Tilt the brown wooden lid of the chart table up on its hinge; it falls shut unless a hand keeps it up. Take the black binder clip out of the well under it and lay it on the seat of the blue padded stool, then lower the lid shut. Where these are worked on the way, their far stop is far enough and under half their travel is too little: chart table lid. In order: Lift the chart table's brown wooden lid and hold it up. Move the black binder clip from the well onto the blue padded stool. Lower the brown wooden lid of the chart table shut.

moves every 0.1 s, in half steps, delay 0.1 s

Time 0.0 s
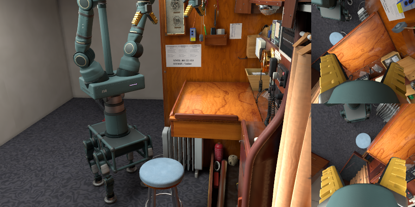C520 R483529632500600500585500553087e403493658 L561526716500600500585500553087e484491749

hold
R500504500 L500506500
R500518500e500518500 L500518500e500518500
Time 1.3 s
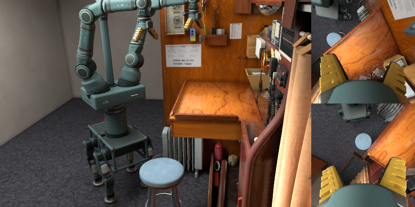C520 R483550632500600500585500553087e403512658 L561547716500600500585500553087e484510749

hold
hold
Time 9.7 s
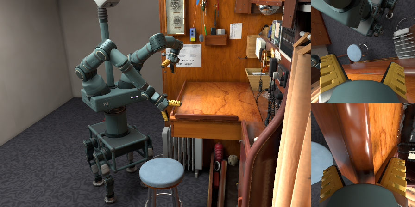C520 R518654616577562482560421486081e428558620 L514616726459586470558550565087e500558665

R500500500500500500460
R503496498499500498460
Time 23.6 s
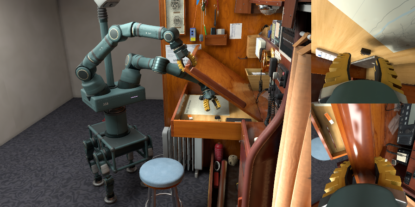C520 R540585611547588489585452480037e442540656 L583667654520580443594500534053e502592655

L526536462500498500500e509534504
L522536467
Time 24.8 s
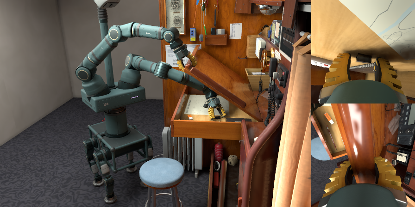C520 R540585611547588489585452480037e442541656 L588677646521580444594500535053e505599656

hold
L502502499
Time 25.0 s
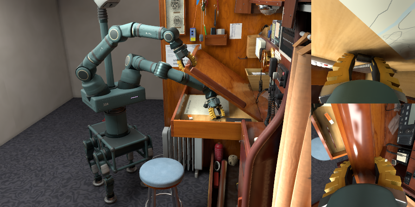C520 R540585611547588489585452480037e442541656 L588676646521580444594500535031e505599656

hold
hold
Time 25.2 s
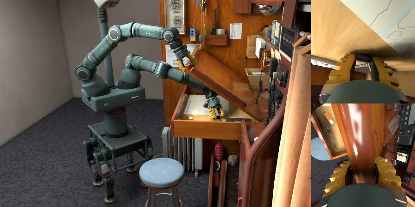C520 R540585611547588489585452480037e442541656 L588676646521580443594500535030e505599656

hold
L490490511
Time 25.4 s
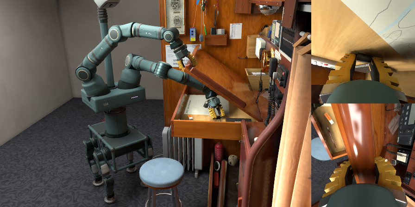C520 R540585611547588489585452480037e442541656 L588676646521580443594500535030e505599656

L477476527
L459458544500500500490e472462485
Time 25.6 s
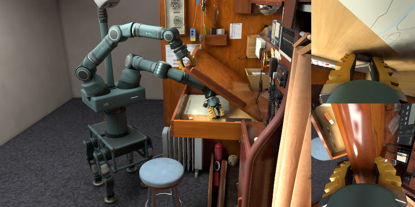C520 R540585611547588489585452480037e442541656 L587675647521580443594500535030e504599656

L445452559e469460484
L436448567499504503500e471456488
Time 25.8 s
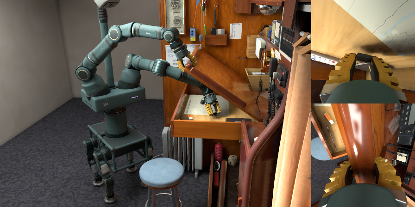C520 R540585611547588489585452480037e442540656 L580669654521580443594500535029e500593654

L431448567499506506500e477454493
L427450568499508510500e486456500
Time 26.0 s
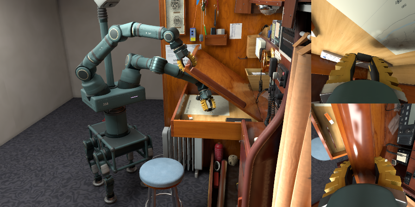C520 R540585611547588489585452480037e442540656 L575665659520580443594501534029e498590653

L426450566499510513500e490454504
L424452567496514517500e497456507
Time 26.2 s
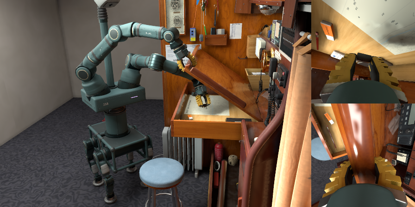C520 R540585611547588489585452480037e442540656 L567660666516580442595504531029e496586652

L423454565497516518500e505462511
L422456564497518521500e507466512
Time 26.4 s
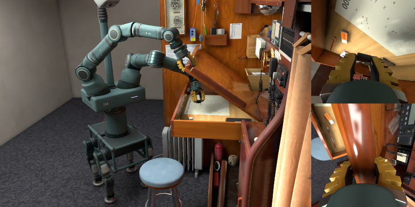C520 R540585611547588489585452480037e442540656 L560655672509580440596509527029e495581653

L418454561497518521500e512448523
L415458561497518521500e518416540
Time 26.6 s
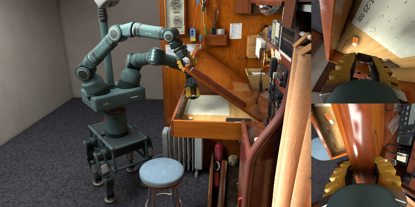C520 R540585611547588489585452480037e442540656 L551650678500579439596516521029e496577654

L412462555497520521500e517408546
L405472553497522521500e513422544
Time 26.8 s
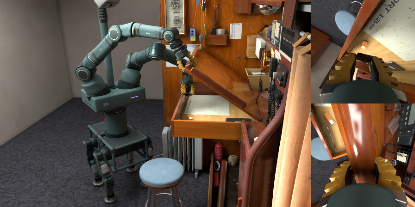C520 R540585611547588489585452480037e442540656 L542646684491578438596523515029e497570657

L402486543498520520500e507444533
L398506529497518518500e501472516
